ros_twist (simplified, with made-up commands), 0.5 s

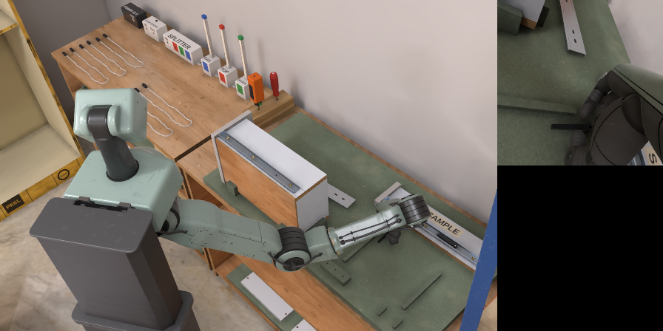R 440 -512 792, -5 -3 -100, 88 47 -6, 10, tips 22 36 129, 23 77 130, 8 52 90, -14 48 79. Base. Camera -665 -580 2252, 64 28 -71, 27 -95 -13

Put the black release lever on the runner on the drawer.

twist: {linear: {x: 0.000, y: 0.000, z: -0.016}, angular: {x: -0.01, y: 0.00, z: -0.01}}
gripper: {position: 0.004}
thumb: {thumb_x: 0.000, thumb_y: 0.010, thumb_z: 0.000}
index: {index_x: 0.000, index_y: -0.008, index_z: 0.001}
middle: {middle_x: 0.000, middle_y: 0.000, middle_z: 0.000}
ring: {ring_x: 0.000, ring_y: 0.000, ring_z: 0.000}
cmd_vel: {linear: {x: 0.000, y: 0.000}, angular: {z: 0.000}}
